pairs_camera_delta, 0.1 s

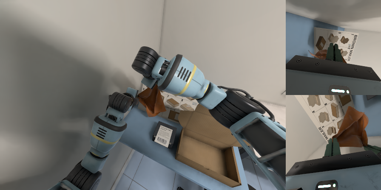R 81 -67 503, 35 20 92, -55 83 3, 2. L -47 12 589, 21 -9 97, 34 -93 -15, 3. Base. Camera 1359, 0 -78 -63

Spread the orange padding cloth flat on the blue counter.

R: position x=-6 y=-15 z=-20 rotation rx=-1.0 ry=+6.2 rz=+4.3 grip=-2 | L: position x=+8 y=+28 z=-11 rotation rx=+1.5 ry=+7.5 rz=+0.3 grip=+12
